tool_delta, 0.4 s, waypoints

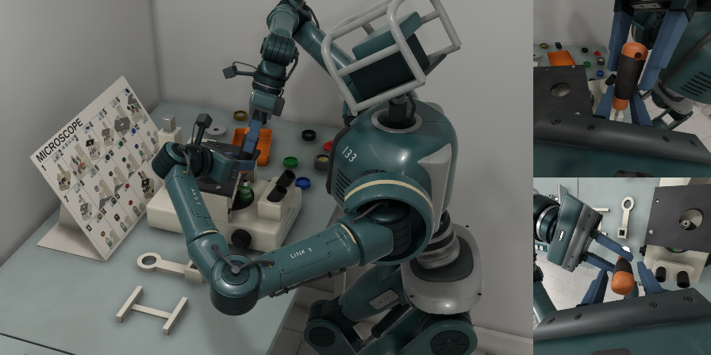R -49 852 1375, -31 91 -28, -3 29 96, 52. L -62 891 1362, 65 43 63, 70 -1 -71, 28. Base. Camera 1161, -1 56 83, 100 1 0

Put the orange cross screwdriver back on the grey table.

R500500488500500500506 L500500499500500500472 B500500500
